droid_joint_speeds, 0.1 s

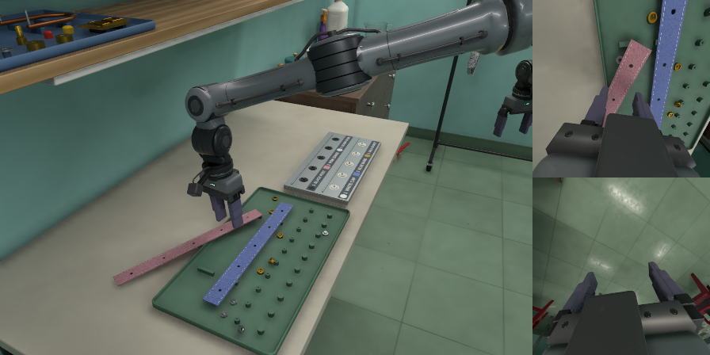R joints 17 1 3 84 -1 -101 -2, 527 -268 46, 0 0 -100, 0 -100 0, 94. L joints 37 71 -58 30 -74 11 -8, 262 752 49, -6 -11 -99, -80 -59 12, 46. Torso joints 480. Base. Camera -502 835 627, 83 -19 -52, -23 -97 -1

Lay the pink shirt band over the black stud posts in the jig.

[-0.01, 0.00, 0.00, 0.02, 0.00, -0.01, 0.00, 0.00, 0.50, -0.27, -0.96, -0.65, 0.05, 0.56, -0.46, 0.52, -0.004, 0.000, 0.000, 0.00]
